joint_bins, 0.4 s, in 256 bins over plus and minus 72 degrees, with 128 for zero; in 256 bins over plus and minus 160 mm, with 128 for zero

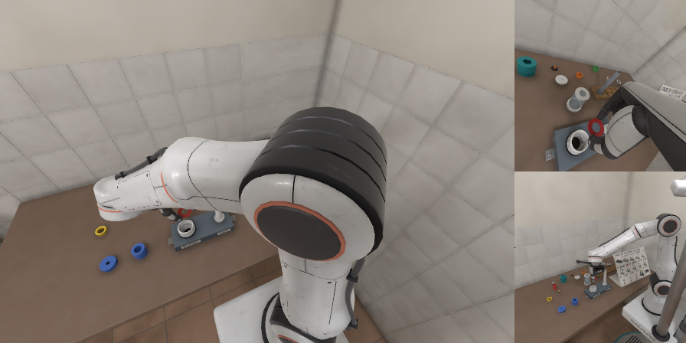R joints -42 2 124 -65 71 93, 481 193 144, 2 -1 -100, 71 -70 2, 23, tips 21 35 176, 22 97 178, 9 62 97, -14 57 87, -31 57 78. Torso joints 519. Base. Camera 15 126 737, 64 -28 -71, -40 -92 0

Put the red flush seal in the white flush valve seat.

125 135 133 126 117 140 15 128 128 128 128 128 128 128 128 128 128 128 128 128 128 128 128 128 128 128
